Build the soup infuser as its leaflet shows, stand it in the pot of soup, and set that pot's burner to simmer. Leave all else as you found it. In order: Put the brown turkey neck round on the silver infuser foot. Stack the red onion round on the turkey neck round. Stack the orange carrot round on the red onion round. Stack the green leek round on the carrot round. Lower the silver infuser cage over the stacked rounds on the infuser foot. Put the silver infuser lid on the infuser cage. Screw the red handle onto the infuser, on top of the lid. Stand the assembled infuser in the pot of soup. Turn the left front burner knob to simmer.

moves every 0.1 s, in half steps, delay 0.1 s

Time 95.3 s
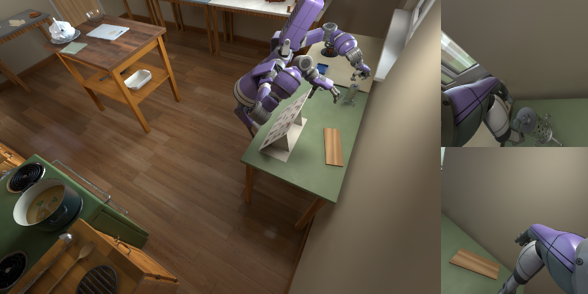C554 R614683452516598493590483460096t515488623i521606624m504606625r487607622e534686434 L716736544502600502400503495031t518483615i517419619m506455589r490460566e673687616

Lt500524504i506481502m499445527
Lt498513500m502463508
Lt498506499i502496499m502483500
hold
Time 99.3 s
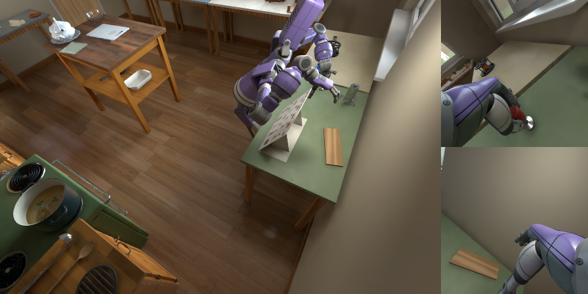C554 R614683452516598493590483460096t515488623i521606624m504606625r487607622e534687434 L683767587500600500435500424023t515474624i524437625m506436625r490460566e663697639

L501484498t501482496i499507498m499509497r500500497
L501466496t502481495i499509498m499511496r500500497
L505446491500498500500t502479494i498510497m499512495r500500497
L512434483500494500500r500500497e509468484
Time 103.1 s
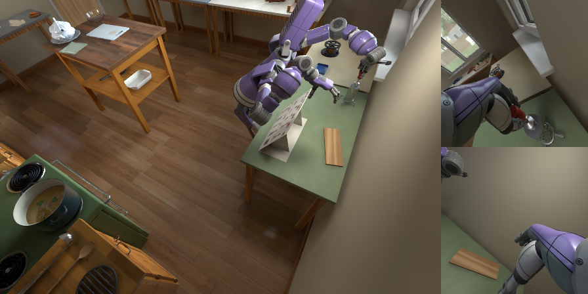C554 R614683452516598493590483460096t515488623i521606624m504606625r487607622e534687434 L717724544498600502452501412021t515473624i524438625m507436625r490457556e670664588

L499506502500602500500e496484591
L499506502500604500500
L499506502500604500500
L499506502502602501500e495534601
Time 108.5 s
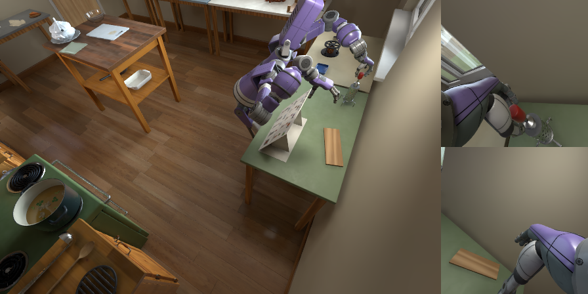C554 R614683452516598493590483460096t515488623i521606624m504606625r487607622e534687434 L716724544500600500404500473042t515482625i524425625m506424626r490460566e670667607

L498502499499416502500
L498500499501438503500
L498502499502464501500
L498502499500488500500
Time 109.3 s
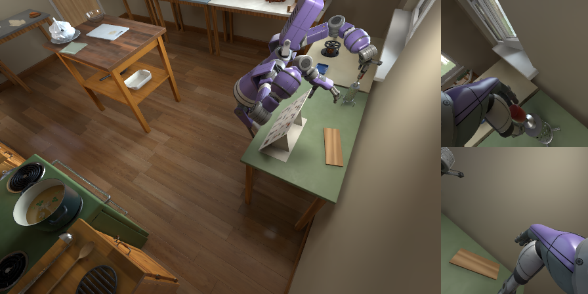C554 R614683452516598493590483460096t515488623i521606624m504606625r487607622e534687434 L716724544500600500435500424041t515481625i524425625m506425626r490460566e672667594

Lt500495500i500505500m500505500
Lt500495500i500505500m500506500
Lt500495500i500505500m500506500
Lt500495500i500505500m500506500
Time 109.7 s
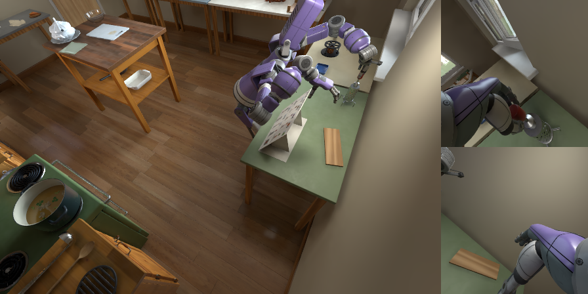C554 R614683452516598493590483460096t515488623i521606624m504606625r487607622e534687434 L716724544500600500435500424029t515475625i524431625m506432626r490460566e672667594

Lt500495500i500505500m500506500
Lt500498499i500502499m500502499
Lt501487496i499506498m500506497r500500498
L501500498t502476492i498511496m500510495r500500497
Lt503472490i498514496m500513494
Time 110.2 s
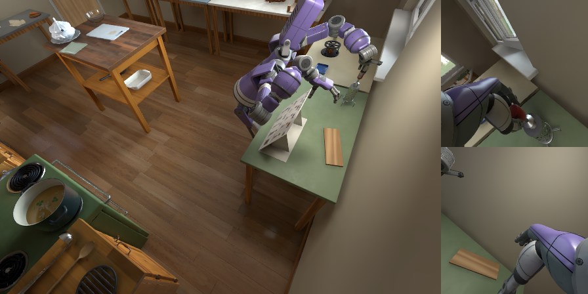C554 R614683452516598493590483460096t515488623i521606624m504606625r487607622e534687434 L716725544500600500435500424023t515472624i524434625m506435625r490460564e672668594

L500500500500516500500r500500497
L502502501500536500500i498514496m499513495r500500497e496492530
L501504503500562500500
L501504503500584500500r500500497
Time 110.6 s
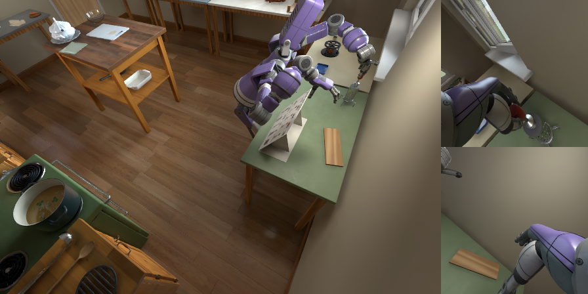C554 R614683452516598493590483460096t515488623i521606624m504606625r487607622e534687434 L716725544500600500418500443022t515472624i524435625m506436625r490460561e671667601

L501504503500594500500e489506587
L503504503500596500500t502473490r500499497
L503504503500594500500
L503504503499596502500e484530577
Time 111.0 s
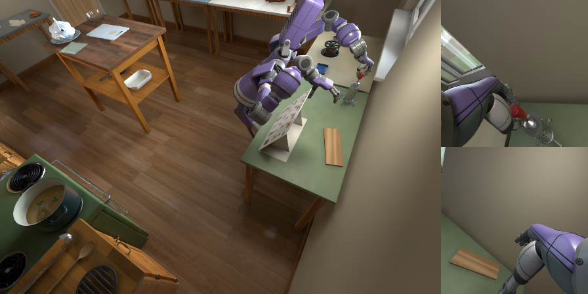C554 R614683452516598493590483460096t515488623i521606624m504606625r487607622e534687434 L716725545500600500401500510021t516472624i524435625m506436625r490459558e668670619

L503504503500596500500r500499499
L503504503500598500500
L505504504500594500500
L505504504500588500500r500499499
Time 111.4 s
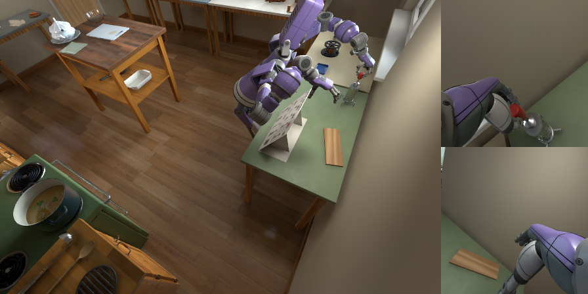C554 R614683452516598493590483460096t515488623i521606624m504606625r487607622e534687434 L716725545500600501431500573021t517471624i524434625m506436625r490458557e666676629

L506504502499588502500e511530491
L506506502499590502500
L506506500500594500500
L504506499500596500500t499474490e530522432
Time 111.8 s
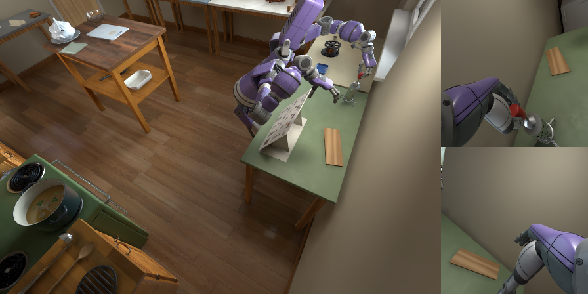C554 R614683452516598493590483460096t515488623i521606624m504606625r487607622e534687434 L717725545501600501492499600021t517471624i524434625m506436625r490457556e670683624

L503506499499596502500
L503506499499596502500
L503506499499586502500
L501506498502568501500
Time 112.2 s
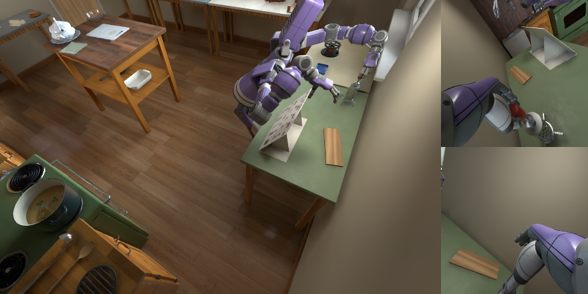C554 R614683452516598493590483460096t515488623i521606624m504606625r487607622e534687434 L718725544500600499557501582021t516471624i524434625m506436625r490457556e675686603

L499506497502542501500
L500506500502518501500
hold
L501506498
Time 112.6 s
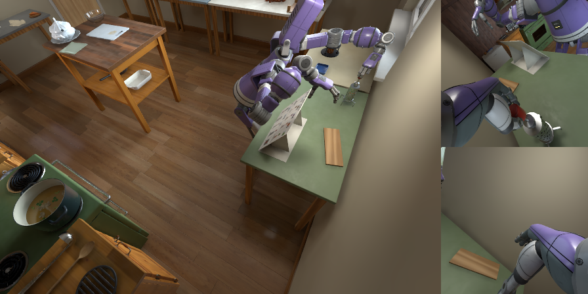C554 R614683452516598493590483460096t515488623i521606624m504606625r487607622e534687434 L717725545500600499571500570021t516471624i524434625m506436625r490457556e676686595

hold
Lt499487496i499508498m500506498
Lt500499500i500500501m500501500
Lt500501500i500499500m500499500
Lt500501500i500498500m500498500
Lt500501500i500498499m500498500
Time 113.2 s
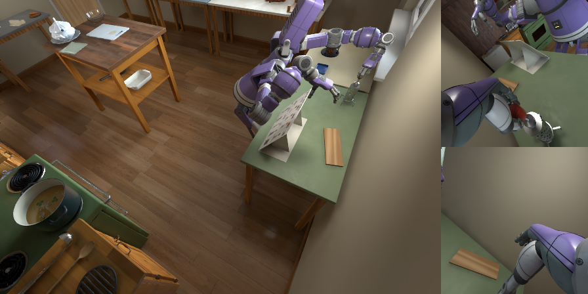C554 R614683452516598493590483460096t515488623i521606624m504606625r487607622e534687434 L717725544500600500571500570025t516473624i524431626m506434625r490457556e676686595

Lt500503500i499498500m500497500
Lt499508500i499493500m500491500r500501504
Lt499508500i499492500r500502506
Li500496500r500503507
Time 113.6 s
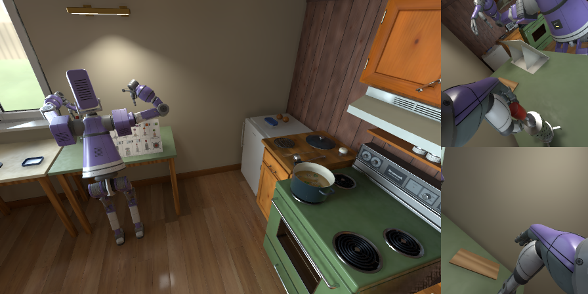C532 R314666696493598516460483590096t515488623i521606624m504606625r487607622e385670656 L175708698500600500400500496039t516479624i523425626m506427625r490458559e172669633

Lr500501505
Lm501499500r500500504
hold
L500500500500490500500r500500502
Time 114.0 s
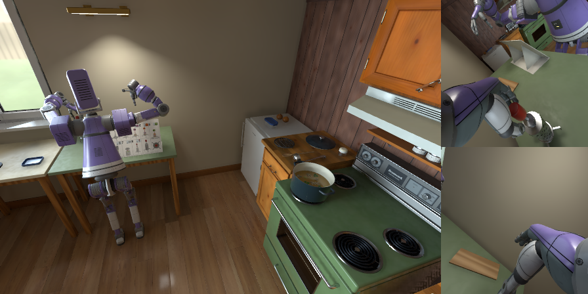C532 R314666696493598516460483590096t515488623i521606624m504606625r487607622e385670656 L175708698500600500400500496042t515482624i524424626m506425625r490460565e172669633

L500498500500470500500e468494460
L499498498500444500500
L498498496500418500500
L500496496502404499500e442486397
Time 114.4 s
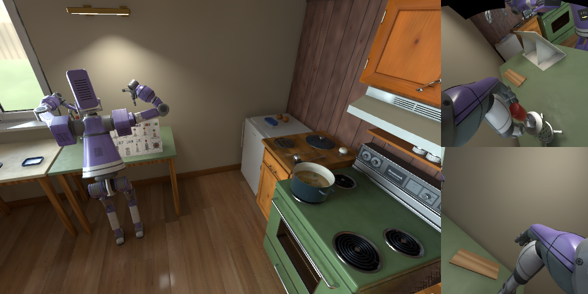C532 R314666696493598516460483590096t515488623i521606624m504606625r487607622e385670656 L175708698499600499409499458043t515482624i524424626m507424625r490460566e162668620

L502496495502398499500
L503496497502400499500
L504498498502406499500
L502498499502412499500e495466460
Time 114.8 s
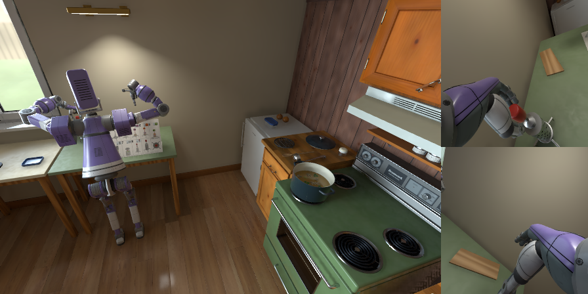C532 R314666696493598516460483590096t515488623i521606624m504606625r487607622e385670655 L175708697499600499461499408043t515482624i524424626m507424625r490460566e155663603

L502498499502414499500
L502498499502412499500
L503498501500406500500
L501500502499402498500e525462539
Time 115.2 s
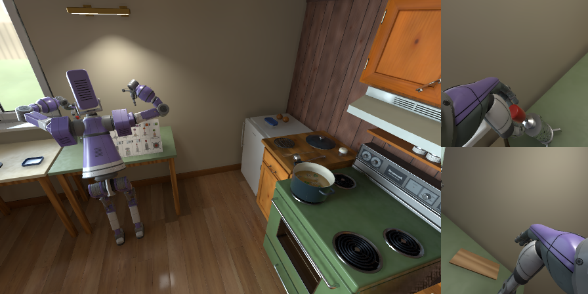C532 R314666696493598516460483590096t515488623i521606624m504606625r487607622e385670656 L176707697500600499526499403043t515482624i524424626m507424625r490460566e157656602

L500500504502398499500
L499500503500398500500e542466569
L500500500500396500500
L501500502498398501500
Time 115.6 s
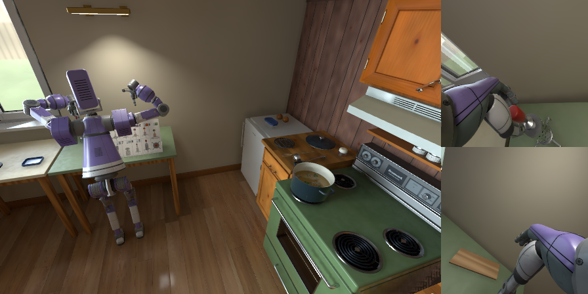C532 R314666696493598516460483590096t515488623i521606624m504606625r487607622e385670656 L176707697501600501586500449043t515482624i524424626m507424625r490460566e165649615

L503502501498398501500e560492583
L503502501498398501500
L503500501498418501500
L502500499500440500500
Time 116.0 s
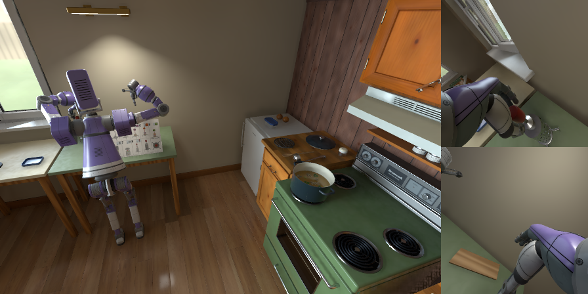C532 R314666696493598516460483590096t515488623i521606624m504606625r487607622e385670656 L176707697500600500599500517043t515482624i524424626m507424625r490460566e177649631

L502500499500468500500
hold
L500502500
L498500501500500500500
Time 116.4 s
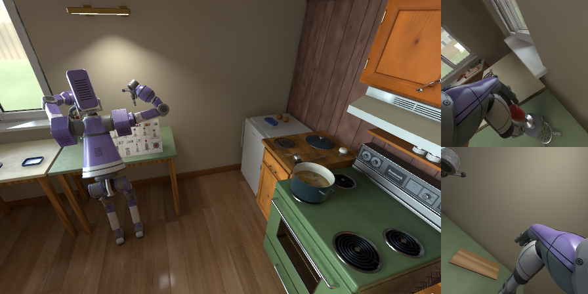C532 R314666696493598516460483590096t515488623i521606624m504606625r487607622e385670656 L176707697500600500595500531043t515482624i524424626m507424625r490460566e179650634

hold
L500500500t500498500i500503500m500502500
Lt500496500i500506500m500505500
Lt500496500i500506500
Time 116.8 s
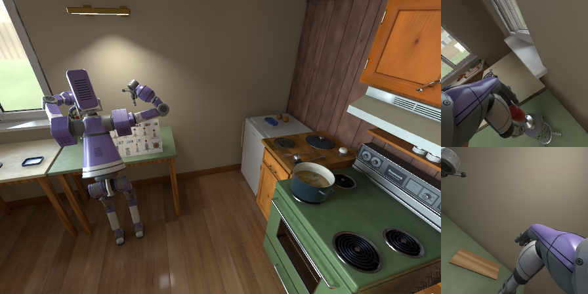C532 R314666696493598516460483590096t515488623i521606624m504606625r487607622e385670656 L176707697500600500595500531039t515480624i524427626m507426625r490460566e179650634

Lt500496500i500506500m500505500
Lt500497500i500506500m500505500
Lt500497500i500506500m500505500
Lt499497500i500507499m500505500
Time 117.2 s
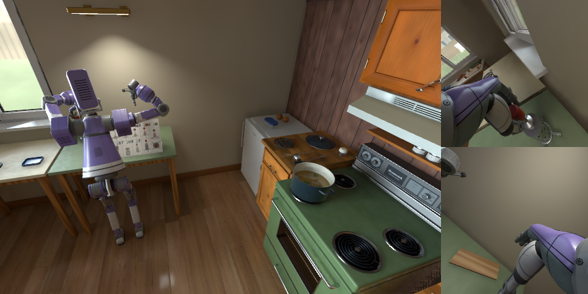C532 R314666696493598516460483590096t515488623i521606624m504606625r487607622e385670656 L176707697500600500595500531029t516476624i524434626m507432625r490460566e179650634

Lt499496500i500501499m500500499
Lt500496500m500499499
Lt501493498i499506498m499505498r500500499
Lt502484496i498513497m499512497r500500497
Lt503475491i497518494m499517494
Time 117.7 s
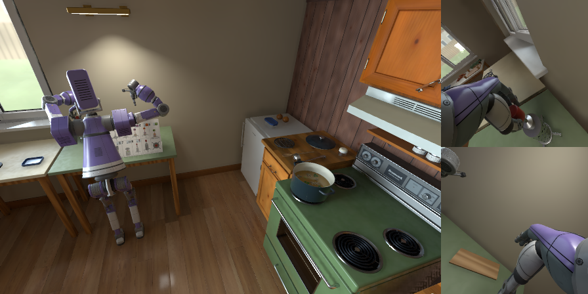C532 R314666696493598516460483590096t515488623i521606624m504606625r487607622e385670656 L176707697500600500595500531024t515473624i524435625m506433625r490460566e179650634

L502500499500502500500i497516495m500514494r500500497
L502502499500520500500t503474491m500514495r500500497e492490486
L501504497500542500500i498515495
L501504497499568498500t502474491r500500497
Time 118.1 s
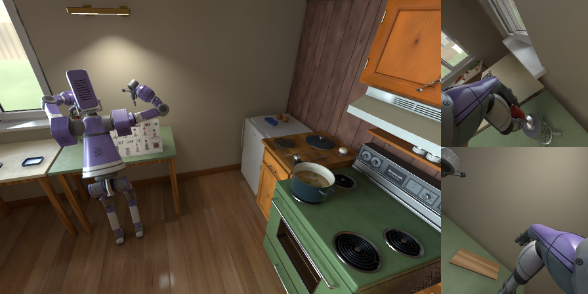C532 R314666696493598516460483590096t515488623i521606624m504606625r487607622e385670656 L176707697499600500598500521022t516472624i523437625m507435625r490460561e177649631

L501506497499592498500t501475491i498516495r500500497e448492434
L501506497500600500500
L500506496500602500500t500474491r500499498
L498506496499604498500e445524418
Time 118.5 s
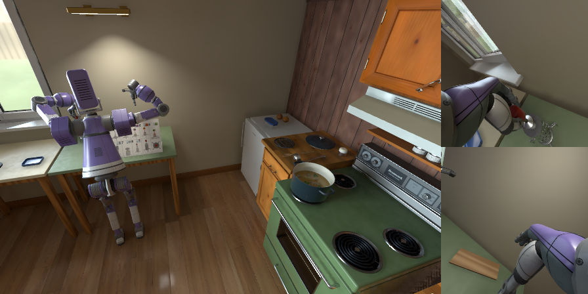C532 R314666696493598516460483590096t515488623i521606624m504606625r487607622e385670655 L176708697500600500590500455021t517472624i525437626m507435625r490460558e165649615

L498506496499602498500
L498506495500600500500r500499499
L496506495500602500500e471534445
L494506496500596500500
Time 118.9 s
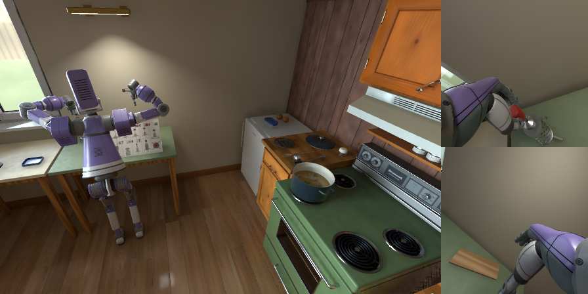C532 R314666696493598516460483590096t515488623i521606624m504606625r487607622e385670656 L176708697500600500534500406021t517472624i525437626m507435625r490458557e157655602

L492506497500590500500r500499499
L493506499499588498500
Re500498500 L494506501499590498500e497558528
L494508501498596501500
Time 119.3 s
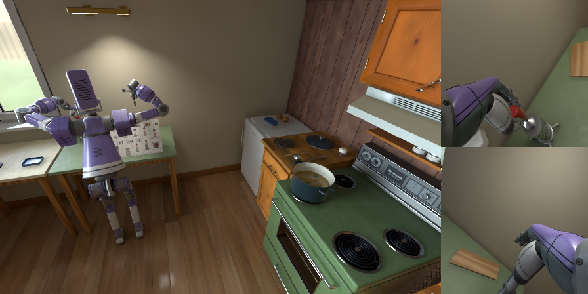C532 R314666696493598516460483590096t515488623i521606624m504606625r487607622e385670656 L175707696500600500467500406021t517473624i525437626m507436625r490457556e155664602

L494508501498598501500
L495508502499602498500
L495508504499604498500
L497510503500598500500e564502607
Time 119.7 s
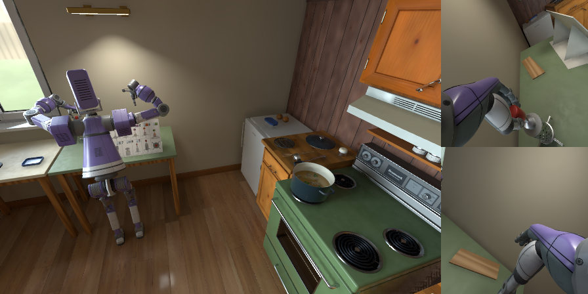C532 R314666696493598516460483590096t515488623i521606624m504606625r487607622e385670656 L175707697500600500412500452021t517473624i525437626m507436625r490457556e162670620

L499510503498580501500e570492596
L499508503498554501500e559492572
L499508503498528501500
hold
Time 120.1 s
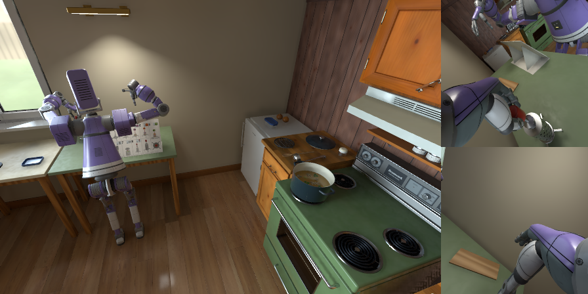C532 R314666696493598516460483590096t515488623i521606624m504606625r487607622e385670656 L174707697501600500400501501021t517473624i525437625m507436625r490457556e173668634

Lt499474491
hold
Lt499482495i498510497m499508497
Lt500496499i499502499m500502499
Lt500501500i500499500m500499500
Lt500501500i500498500m500499500
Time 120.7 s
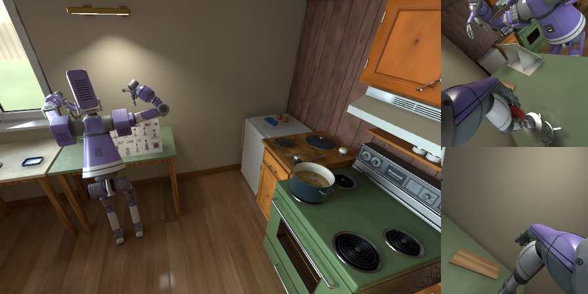C532 R314666696493598516460483590096t515488623i521606624m504606625r487607622e385670656 L174707697500600500400500503023t517474624i525437625m507435625r490457556e174668635

Lt500501500i500498500m500498500
Lt500502500i500498500m500498500
Lt500506500i499493500m500493500r500501502
Lt499507500i499490499m500491500r500501505
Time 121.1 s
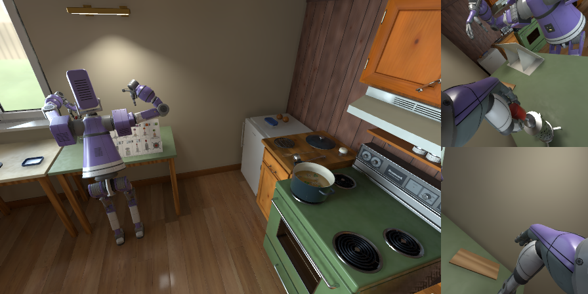C532 R314666696493598516460483590096t515488623i521606624m504606625r487607622e385670656 L174708697500600500400500503029t517476624i525432626m507433625r490457556e174668635

Li498491499m500493500r500501505
Lt499502500i499496499r500501505
Li500501500r500501505
Lt499500500r500501504
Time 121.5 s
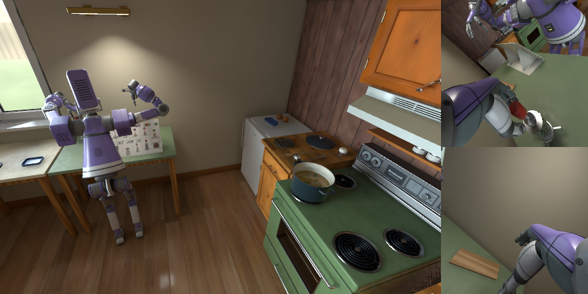C532 R314666696493598516460483590096t515488623i521606624m504606625r487607622e385670656 L174708697500600500400500503043t516482624i524422625m507425625r490459562e174668635

L500500500500494500500r500501503
L500500500500474500500
L502500499500452500500
L501498497500426500500
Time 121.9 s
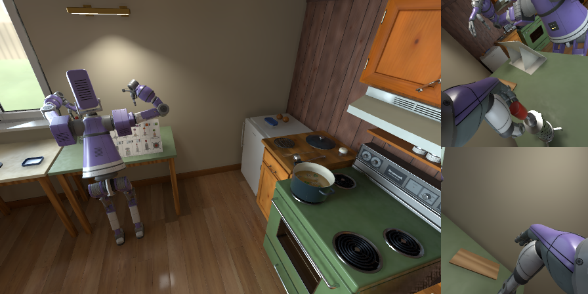C532 R314666697493598516460483590096t515488623i521606624m504606625r487607622e385670656 L175708697500600499401500490042t515482624i524425625m507425625r490460566e168669628

L501498497502408499500e435494396
L503496497502398499500
L505496496502400499500
L504496498502404499500
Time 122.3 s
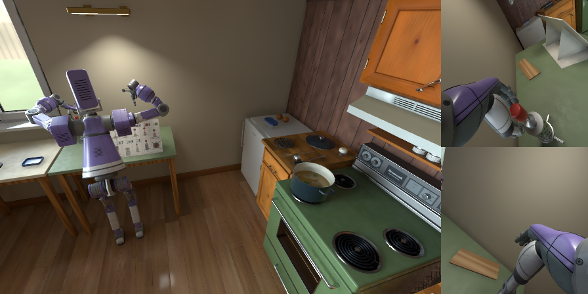C532 R314666696493598516460483590096t515488623i521606624m504606625r487607622e385670656 L175708697499600499429499430042t515482624i524425625m507425625r490460566e156667608

L502498499502406499500e488472450
L502500499502408499500
L502500499502408499500
L503500501502406499500e511464510
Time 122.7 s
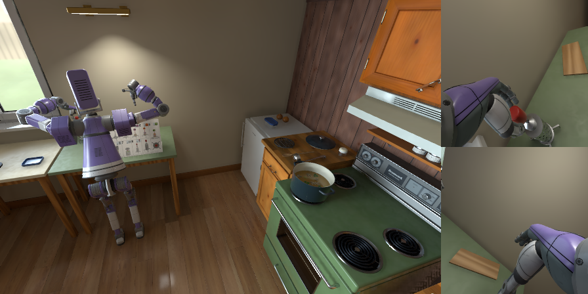C532 R314666696493598516460483590096t515488623i521606624m504606625r487607622e385670656 L175708696499600499491499400042t515482624i524425625m507425625r490460566e155661600

L501500502502404499500
L501498502500404500500
L501500502499398498500e534470564
L499500503500398500500
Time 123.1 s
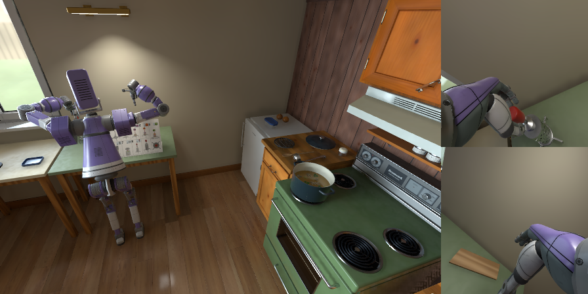C532 R314666696493598516460483590096t515488623i521606624m504606625r487607622e385670655 L176708696500600500558500419042t515482624i524425625m507425625r490460566e160654609

L499500503500398500500e552472580
L500502500498400501500
L502498499498398501500
L503500501498410501500
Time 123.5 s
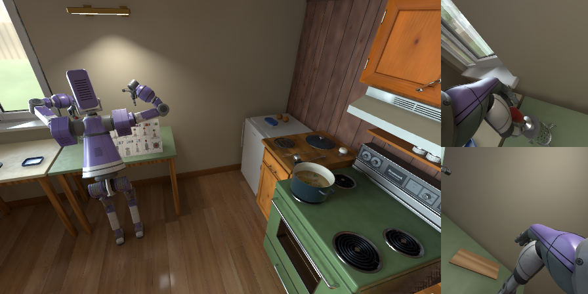C532 R314666696493598516460483590096t515488623i521606624m504606625r487607622e385670656 L175708697500600501598500481042t515482624i524425625m507425625r490460566e171651625

L503502501498432501500
L502502499500462500500e523502527
hold
hold
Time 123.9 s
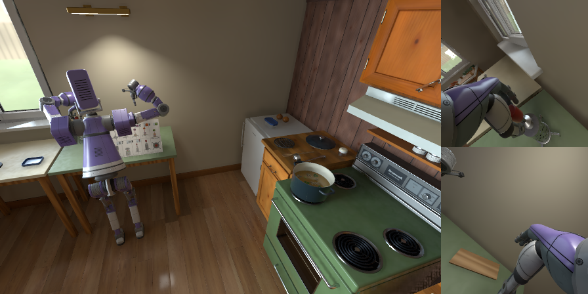C532 R314666696493598516460483590096t515488623i521606624m504606625r487607622e385670656 L175708697500600501597500523042t515482624i524425625m507425625r490460566e176651632

L500502500497500499500
hold
L500500500500500500500
hold
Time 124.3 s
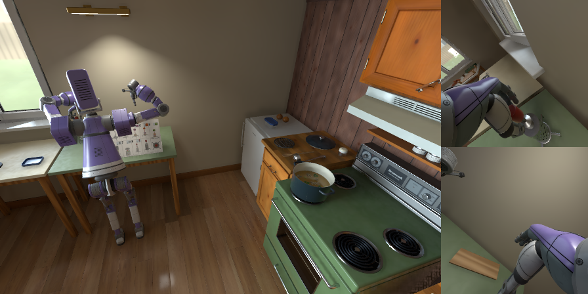C532 R314666696493598516460483590096t515488623i521606624m504606625r487607622e385670656 L176708697500600500597500524042t515482624i524425625m507425625r490460566e176652632

hold
L499500498
L496500495
L495500494
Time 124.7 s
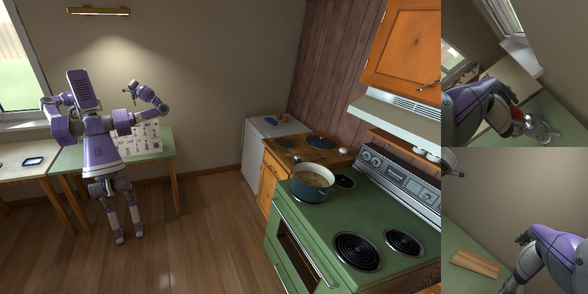C532 R314666696493598516460483590096t515488623i521606624m504606625r487607622e385670656 L175708696500600500597500523042t515482624i524425625m507425625r490460566e176651631

hold
hold
hold
Lt500496500i500504500m500504500
Lt500495500i500505500m500505500
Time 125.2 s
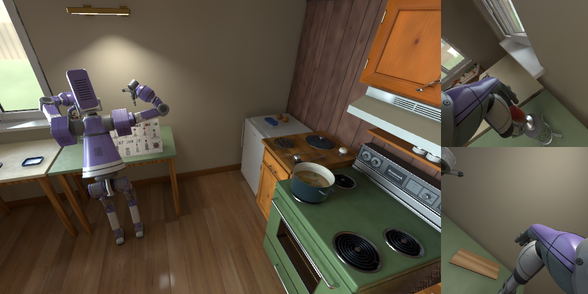C532 R314666696493598516460483590096t515488623i521606624m504606625r487607622e385670656 L175708696500600500597500523041t515481624i524425625m507425625r490460566e175651631

Lm500505500
Lt500496500i500505500m500505500
Lt500496500i500504500m500505500
Li500505500m500505500
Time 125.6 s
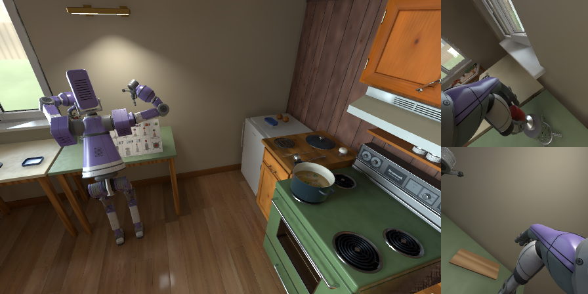C532 R314666696493598516460483590096t515488623i521606624m504606625r487607622e385670656 L175708696500600500597500523029t515476624i524432625m507432625r490460566e175651631

Lt500496500i500505500m500505500
Lt500501500i500505500m500501500
Li500505500
Lt500493498i499503499m500504498
Lt501481495i498507497m499509496r500500498
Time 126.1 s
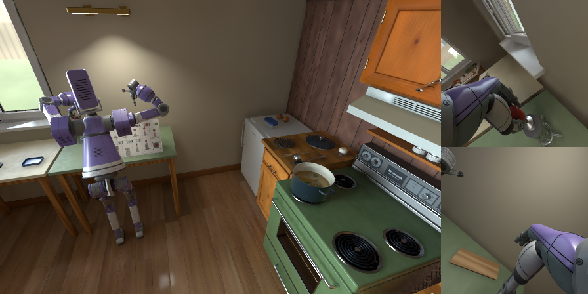C532 R314666696493598516460483590096t515488623i521606624m504606625r487607622e385670656 L175708696500600500597500523025t515475624i524437626m507434625r490460566e175651631

Lt502478494i498509497m499511496r500500497
L502500499500506500500
L500502500500526500500t502481495r500500497
L500504500500550500500i498510497r500500497
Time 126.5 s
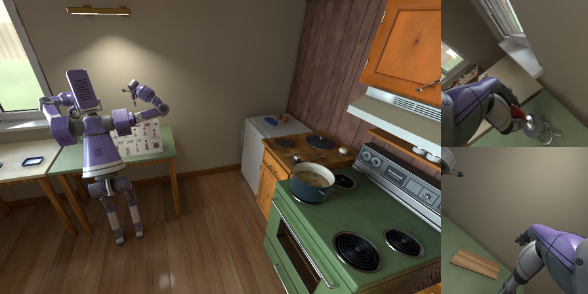C532 R314666696493598516460483590096t515488623i521606624m504606625r487607622e385670656 L175708696500600500599500515022t516473624i524437625m506436625r490460563e174651629

L500504500500576500500t501480494e460494446
L500504500499596498500t501477492i498511496m500512495r500500497
L499504498499604498500t501474491i498513496m500513495
L499504498500604500500i498513495r500499497e448516416
